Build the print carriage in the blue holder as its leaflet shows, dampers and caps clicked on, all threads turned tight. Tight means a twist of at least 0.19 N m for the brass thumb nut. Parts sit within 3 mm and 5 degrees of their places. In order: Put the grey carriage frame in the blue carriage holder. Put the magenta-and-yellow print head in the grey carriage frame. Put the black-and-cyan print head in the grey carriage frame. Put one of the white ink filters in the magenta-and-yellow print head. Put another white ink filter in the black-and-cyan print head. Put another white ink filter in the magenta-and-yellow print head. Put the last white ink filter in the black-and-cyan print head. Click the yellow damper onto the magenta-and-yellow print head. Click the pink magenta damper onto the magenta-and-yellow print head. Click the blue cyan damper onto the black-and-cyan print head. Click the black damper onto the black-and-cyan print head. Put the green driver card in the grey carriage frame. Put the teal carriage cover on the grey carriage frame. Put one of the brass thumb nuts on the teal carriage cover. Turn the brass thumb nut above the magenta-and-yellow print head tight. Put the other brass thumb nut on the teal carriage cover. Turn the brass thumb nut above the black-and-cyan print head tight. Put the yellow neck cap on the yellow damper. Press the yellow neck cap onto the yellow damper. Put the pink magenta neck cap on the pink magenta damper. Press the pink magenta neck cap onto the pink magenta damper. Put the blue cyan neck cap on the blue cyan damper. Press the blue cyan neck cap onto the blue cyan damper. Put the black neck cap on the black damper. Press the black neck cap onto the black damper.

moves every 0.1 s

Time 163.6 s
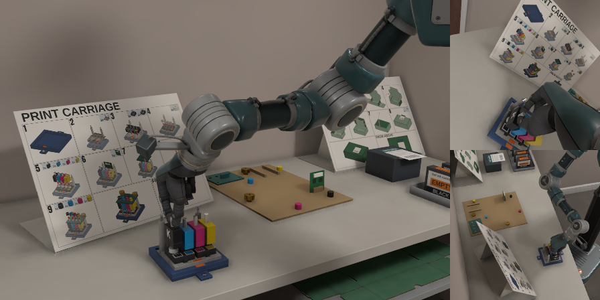C515 R478584447500600500446500584000t515538624i516556625m506544566r491538559l479540553e556534479

R502504498
hold
hold
hold
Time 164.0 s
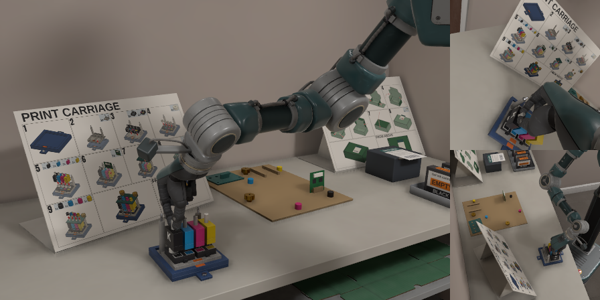C515 R478585447500600500446500584000t515538624i516556625m506544566r491538559l479540553e557534479

R501502499499500501500
R501506500498500502500
R503509501497500502500
R503512502496500502500t501507498
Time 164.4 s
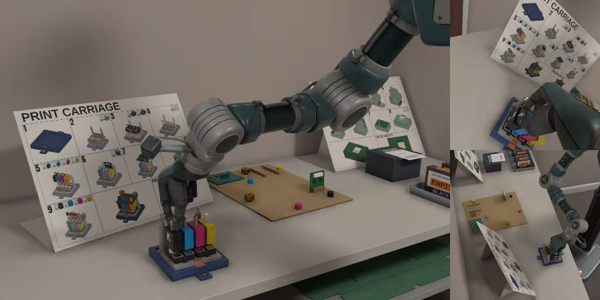C515 R478586447496600497446501584000t515538624i516555625m506544566r491538559l479540553e558534480

R503513501i501493498
hold
R503513500i501493498
hold
